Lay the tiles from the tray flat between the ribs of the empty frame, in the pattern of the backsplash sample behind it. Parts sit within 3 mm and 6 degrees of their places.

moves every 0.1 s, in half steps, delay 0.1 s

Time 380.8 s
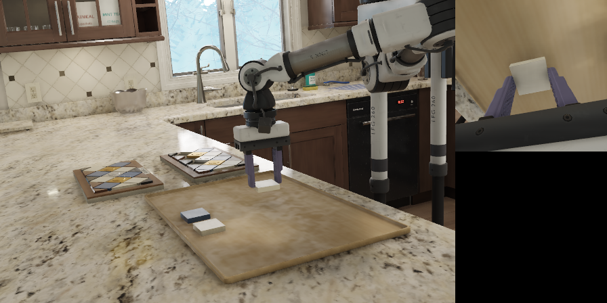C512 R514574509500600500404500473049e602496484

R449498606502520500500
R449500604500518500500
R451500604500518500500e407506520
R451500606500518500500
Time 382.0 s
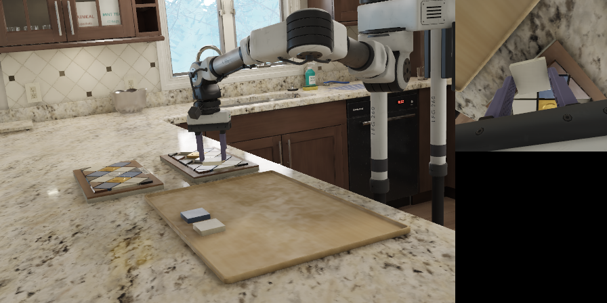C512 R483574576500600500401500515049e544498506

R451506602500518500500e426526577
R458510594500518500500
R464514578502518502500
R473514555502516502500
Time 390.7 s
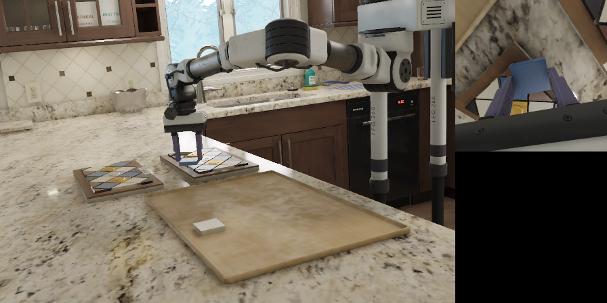C512 R467574584500600500401500512049e530502519

R487500608502516500500
R487502610500516500500
R489506608500518502500
R490510596500518502500
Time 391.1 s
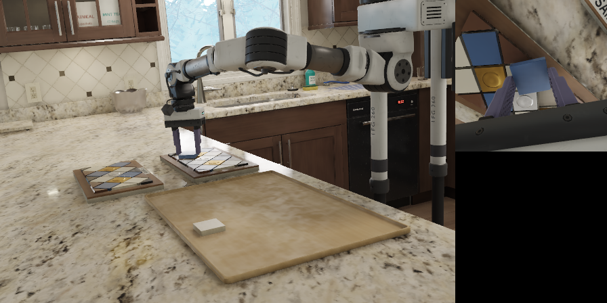C512 R465574607500600500403500525049e520504536

R490514580500516500500
R493516558500514500500
R496514536502510500500
R497508516502506500500
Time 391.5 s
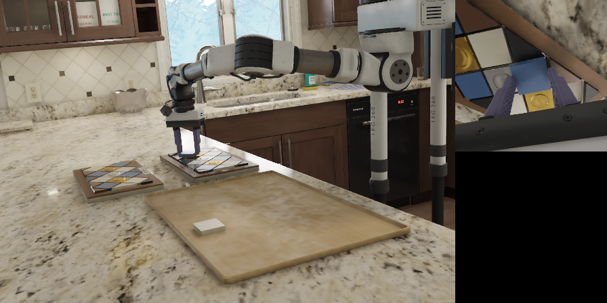C512 R464577619500600500406500534049e516507545

hold
hold
hold
R500506500
R500512500
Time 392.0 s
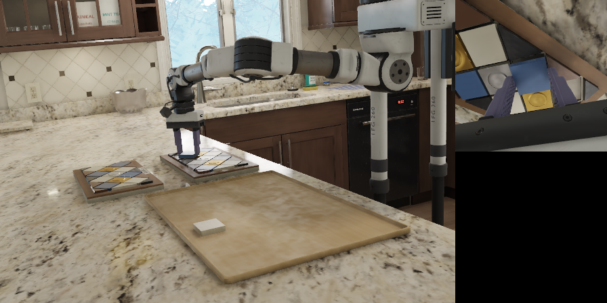C512 R463578620500600501406500535049e516508547

R500514500
R500510500
R502508500
R502506500500500500510
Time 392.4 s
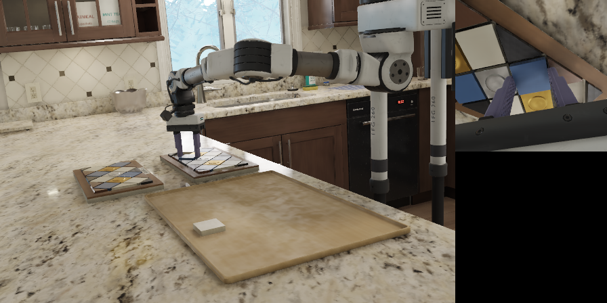C512 R463581620501600501406500535049e516509547

R500504500500500500505
hold
hold
hold
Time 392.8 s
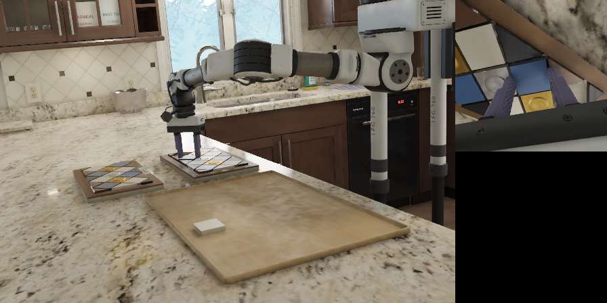C512 R463581620501600501406500535055e516509547

hold
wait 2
R500490500
R500482498
R503474484500496502500
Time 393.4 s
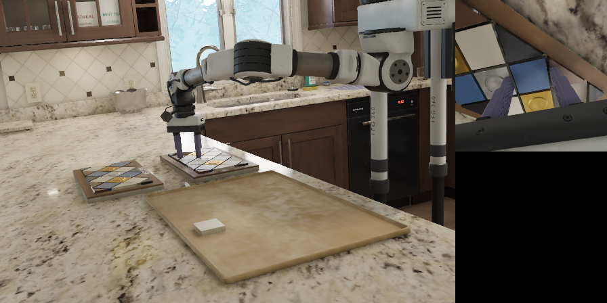C512 R463580620501600501406500535054e516508547

R505474468500490500506
R509476442500486500500
R512482422500484500500
R514488403500484500500
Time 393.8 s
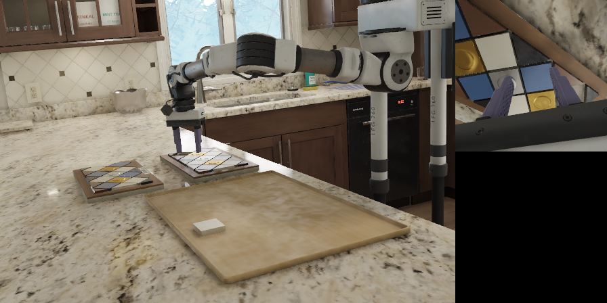C512 R465575611500600501404500528054e520504537

R517494391500484500500
R517498385500484500500
R517500385500484500500
R517500387500484498500
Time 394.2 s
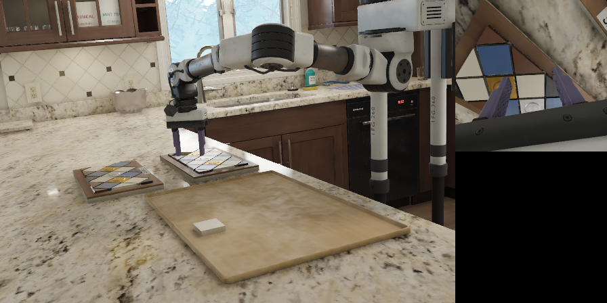C512 R468574588499600501401499516060e530501520

R519500387500484498500
R517500385498484500500
R517500385498484500500e561500439
R517500387500484500500
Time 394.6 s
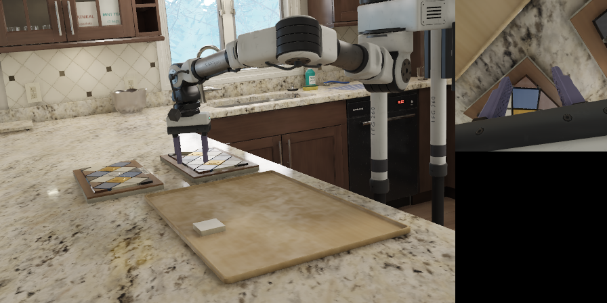C512 R472574564499600500400499505060e543500506

R519500387500484500500
R519500387500486500500
R517500387500484500500
R517502385500484498500
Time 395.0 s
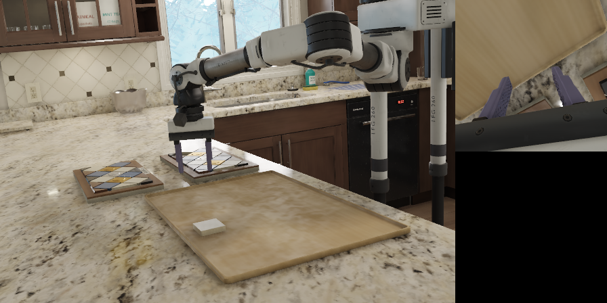C512 R475574543499600501400499495060e553500498

R517502385500484498500
R517500387498484500500
R519500387498484500500
R519500387500484500500
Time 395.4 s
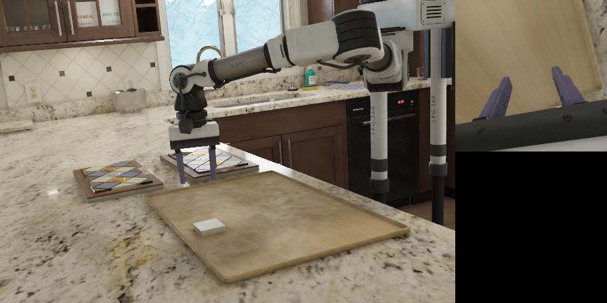C512 R479574516499600501402499482060e567501490

R517502387500484500500
R517504387500484500500
R517506387500484500500
R517512399498484500500
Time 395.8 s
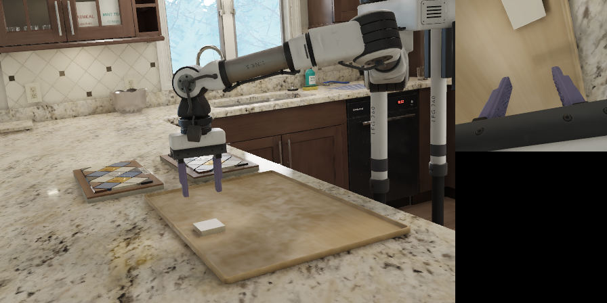C512 R482574495499600501404500471060e572503488

R514518415498486500500
R509520440500488500500
R506518462500490500500
R503512484
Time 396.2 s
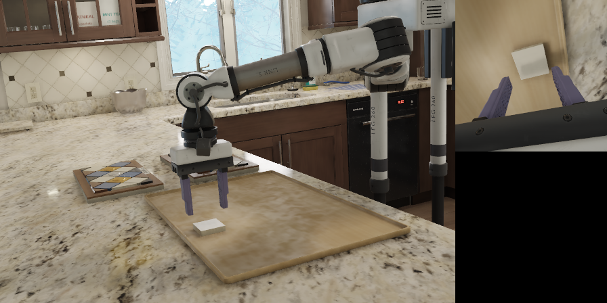C512 R485577476499600501408500462060e575506486

hold
R500500500
hold
R500502500
R500510500
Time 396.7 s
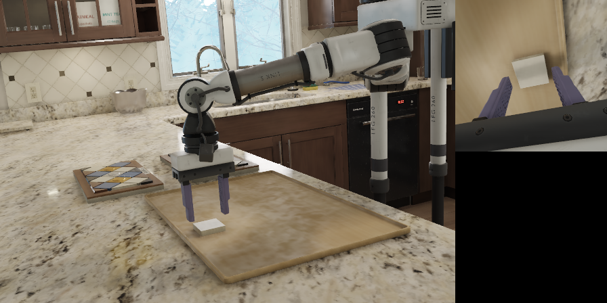C512 R485579474499600501409500459060e575507486

R498516502500498500500
R498518502
R500516500
R500512500
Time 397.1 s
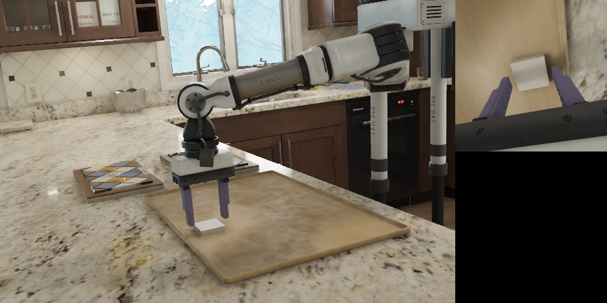C512 R485582474499600501409500459060e574509486

R500508500
hold
hold
R500500500500500500483
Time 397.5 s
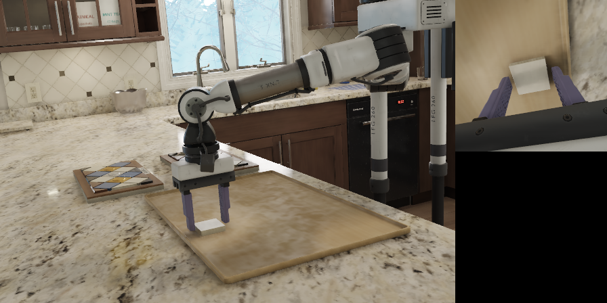C512 R485584474499600501409500459060e574509486

hold
hold
hold
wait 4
R500488500
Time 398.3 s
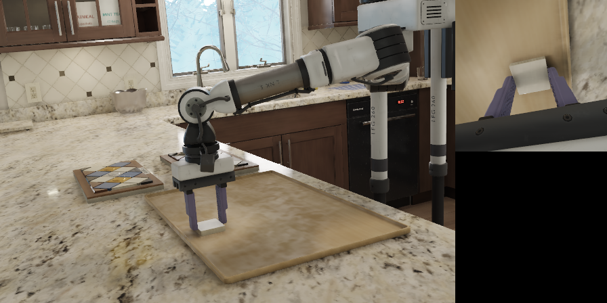C512 R485584474499600501409500459049e574509486

R500476502500502500500
R497466514500504500500e504488502
R495464530500508500500
R490468554500512500500
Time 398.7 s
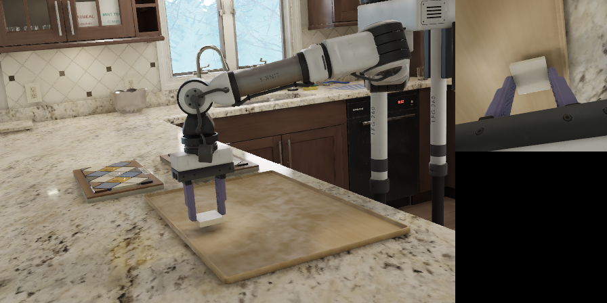C512 R485578477499600501408499461049e574507486

R485476575500514500500
R482484593500514500500
R481492605500514500500
R479498611500514500500
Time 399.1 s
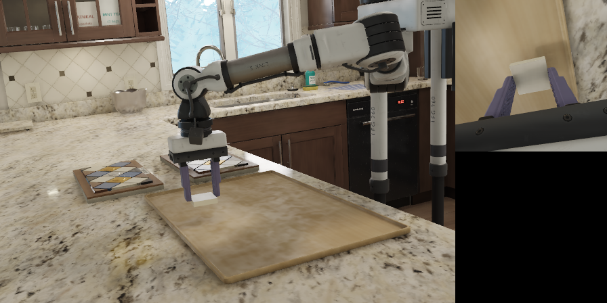C512 R481574496499600500404499471049e571503488

R479498609500514500500
R479498609502514500500
R479500611502514500500
R479500611500514500500
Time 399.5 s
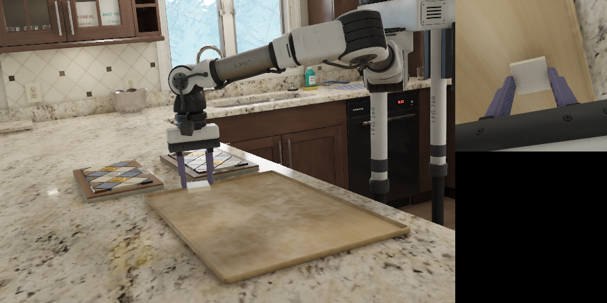C512 R477574519499600501402499481049e563501492

R479500609500514500500
R479500609500514500500
R479498609502514500500
R481498609502514500500
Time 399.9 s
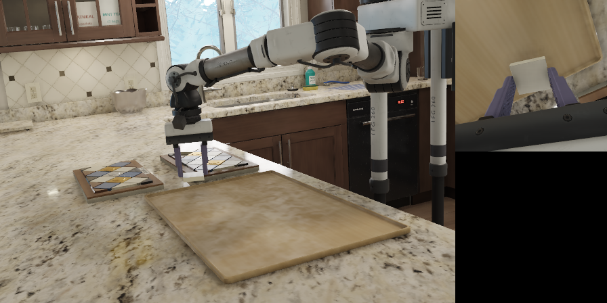C512 R473574540500600500400500490049e554500497

R481500609500514500500e444506541
R479500609500514500500e440510547
R479500609500514500500
R479500609500514500500
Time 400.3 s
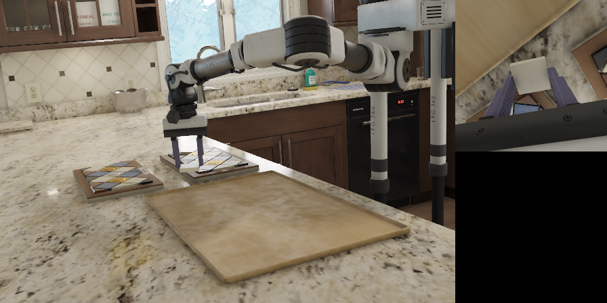C512 R469574566500600501400500502049e539501509

R479500609500514502500
R479500609502514502500
R479500609502514500500
R481500609500514500500
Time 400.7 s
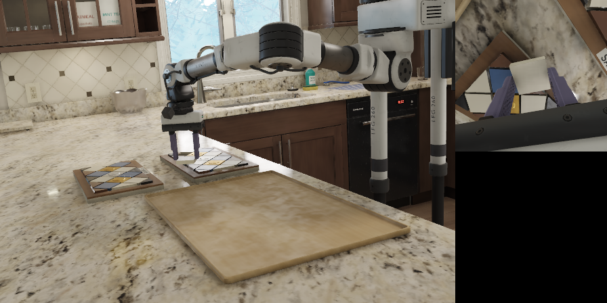C512 R464574589500600501401500512049e527503524

R481500609500514500500
R479500609500512500500
R479500609500512500500
R481502609500514502500
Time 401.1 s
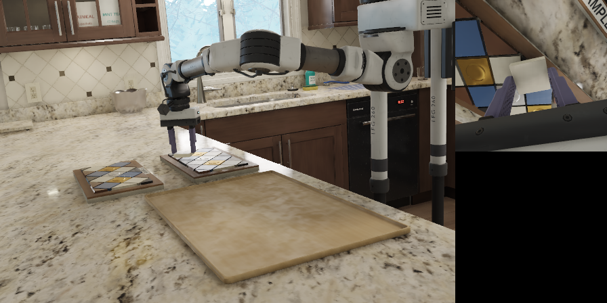C512 R461574609500600501402500520049e520505537

R481504607500514502500
R482510597500514502500
R484514581500514500500
R489514558502512500500
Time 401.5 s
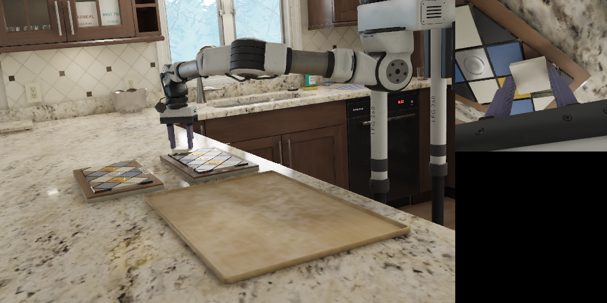C512 R457576633500600501405500532049e513509562

R494512536502508500500
R497508516500504502500
hold
hold
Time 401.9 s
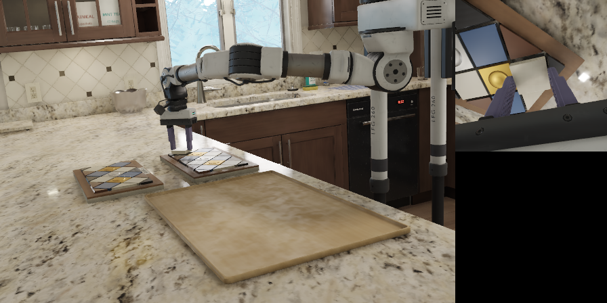C512 R456578638500600501406499535049e512511566

hold
hold
R500506500
R500512500
R500514500
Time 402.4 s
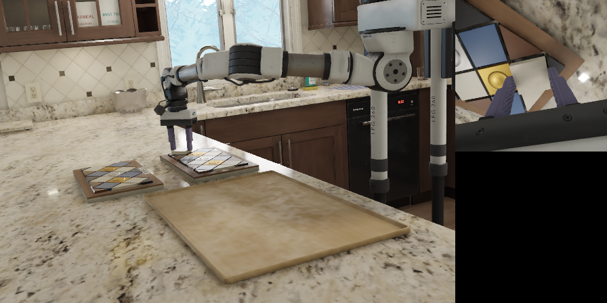C512 R456579638500600501406499535049e512511566

R500510500
R500508500
R500506500500500500510
R500504500500500500505
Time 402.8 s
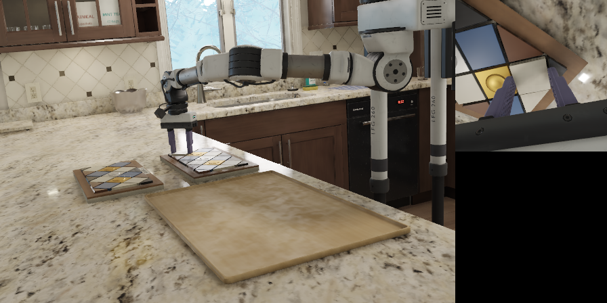C512 R456581638500600501406499535049e512512566

hold
hold
hold
hold
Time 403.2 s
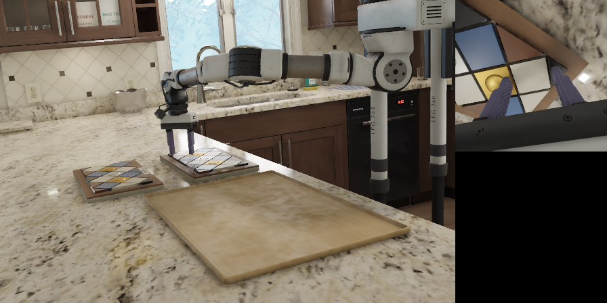C512 R456581638500600501406499535056e512512566

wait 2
R500488500
R502472502
R510450504
R522432509500500498540
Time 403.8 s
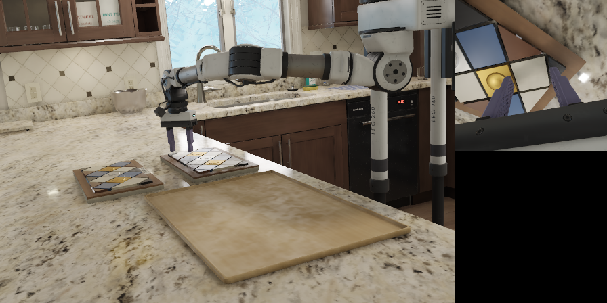C512 R456577638500600501406499535054e512510566

R535414516500500498540
R549408522500500500540
R555410525500500500540
R553422522500500500540
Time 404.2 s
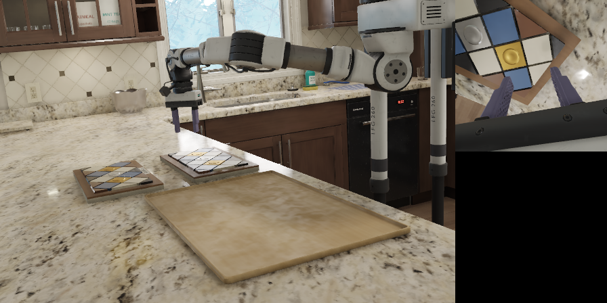C512 R465559642500600501406499535071e515499565

R539444516500500498532
R526466511
R510486504
R504496502
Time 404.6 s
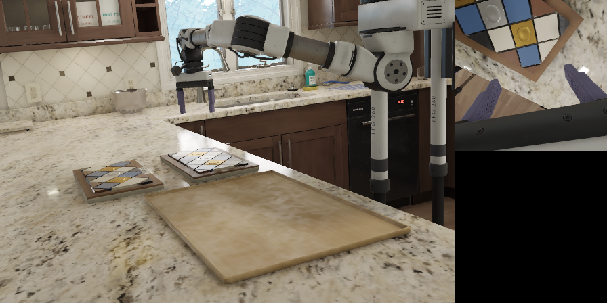C512 R472549645500600501406500535103e516494565

hold
hold
hold
hold
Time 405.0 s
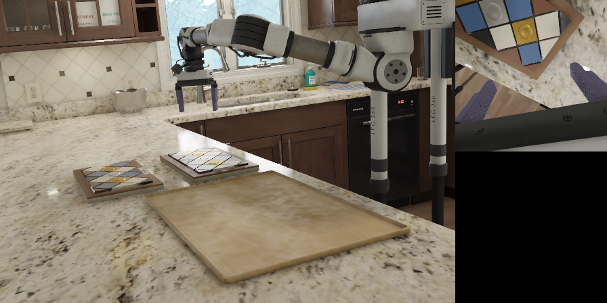C512 R472548645501600501406500535110e516494565

hold
hold
hold
hold
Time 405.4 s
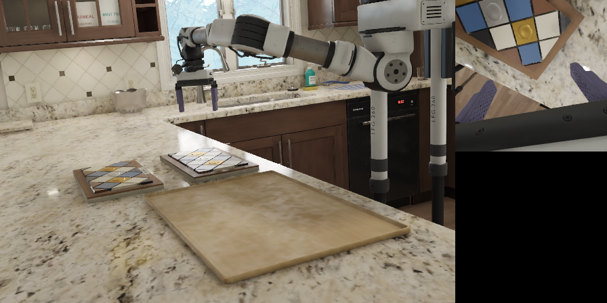C512 R472549645501600501406500535110e516494565

done
